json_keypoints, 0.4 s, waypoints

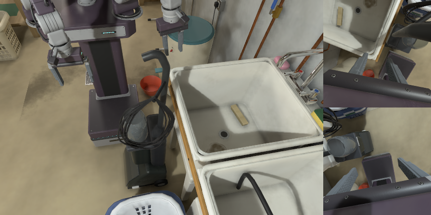R 372 -57 935, 0 1 -100, 0 -100 -1, 110. L 328 353 1003, 2 10 -99, 14 -98 -10, 50. Camera 1019 165 1567, -58 12 -81, 18 98 2
{"right": {"points": [371.4, -57.7, 1055.4, 371.6, 8.1, 935.9, 371.6, -121.9, 935.0]}, "left": {"points": [325.0, 341.1, 1122.1, 332.9, 318.8, 999.3, 322.9, 387.8, 1006.2]}}

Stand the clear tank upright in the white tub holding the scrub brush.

{"right": {"points": [330.3, -162.5, 1055.4, 330.2, -97.6, 935.3, 330.2, -227.6, 935.4]}, "left": {"points": [344.5, 189.2, 1129.6, 364.2, 191.7, 1006.2, 335.1, 253.3, 1022.7]}}
